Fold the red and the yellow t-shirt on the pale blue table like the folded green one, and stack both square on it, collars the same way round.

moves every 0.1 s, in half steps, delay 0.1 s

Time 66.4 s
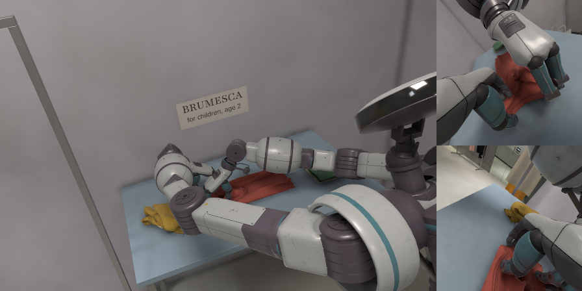C532 R466749532500600500406500466048t521524653i530592654m506592654e599706522 L453749559503600501406504465048t521476653i530408654m506408655e456680449

R500516500 L500512500
R498512501 L500510500
R500508500 L500508500
R500506500
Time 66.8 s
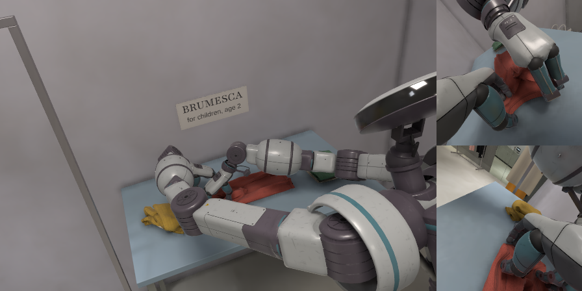C532 R466751532500600500406500466048t522523653i530592654m506592654e599707521 L453750559504600501406504465047t521476653i530408654m506408654e457681450

hold
hold
Rt500500501 Li501499500
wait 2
Li500499501
Rt500504500i500498500m500498500 Lt500498500i500501500m500502500
R502508503t500506500i500496500m500495500 L501506502t500495500i500504500m500504500
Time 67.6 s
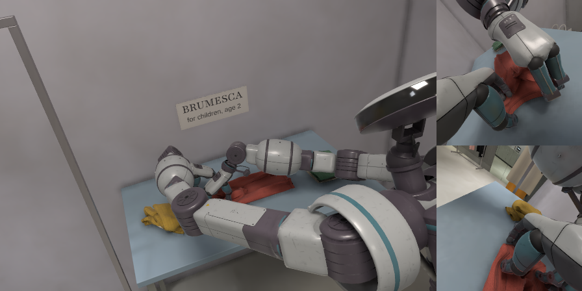C532 R466751531500600501406500466047t521524654i530592654m506592654e599707521 L453751559504600502406504465047t521476653i530409655m506408654e457681450

R505508504i500496500 L504506502i500505500m500504500
R505508504t500506499i500496500m500495500 L504506502t500496500m500504500
R504508502t500506499i500496500m500495500 L503506501t500497500i500504500m500504500
R504508502i500496500 L503506501t500497500i500505500m500504500
